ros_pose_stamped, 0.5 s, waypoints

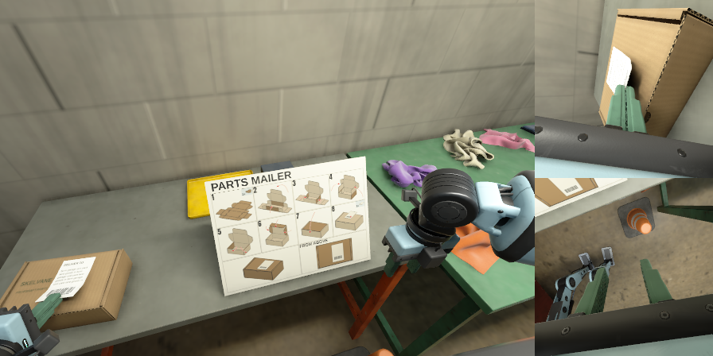R 337 -339 161, 0 -1 -100, -1 -100 1, 43. L 426 398 98, 91 -1 -42, -42 -1 -91, 0. Base. Head -10 40. Camera 121 -15 635, 75 -13 -64, -17 -98 0
right_pose: {position: {x: 0.3371, y: -0.3392, z: 0.1611}, orientation: {x: 1.000, y: -0.006, z: -0.002, w: 0.004}}
right_gripper: {position: 0.0433}
left_pose: {position: {x: 0.4259, y: 0.3979, z: 0.0983}, orientation: {x: -0.597, y: 0.597, z: -0.384, w: 0.375}}
left_gripper: {position: 0.0002}
base: {forward: 0.0000, left: 0.0000, turn_left: 0.000}
head: {pan: -0.175, tilt: 0.697}

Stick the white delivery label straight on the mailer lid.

right_pose: {position: {x: 0.3370, y: -0.3395, z: 0.1610}, orientation: {x: 1.000, y: -0.006, z: -0.002, w: 0.004}}
left_pose: {position: {x: 0.4277, y: 0.3976, z: 0.1014}, orientation: {x: -0.599, y: 0.594, z: -0.382, w: 0.377}}
left_gripper: {position: 0.0142}
base: {forward: 0.0003, left: -0.0001, turn_left: 0.000}
head: {pan: -0.172, tilt: 0.698}
